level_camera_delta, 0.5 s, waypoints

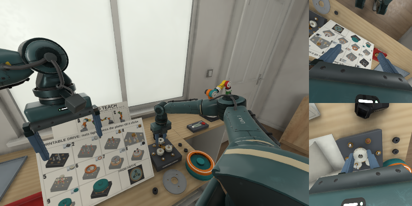R 36 472 528, 0 100 0, 90 0 44, 38. L -210 215 234, 0 100 0, -74 0 -68, 110. Base. Camera 571, 0 40 91, 100 0 0

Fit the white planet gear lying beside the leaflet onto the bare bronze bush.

R500513500500500500492 B500500500
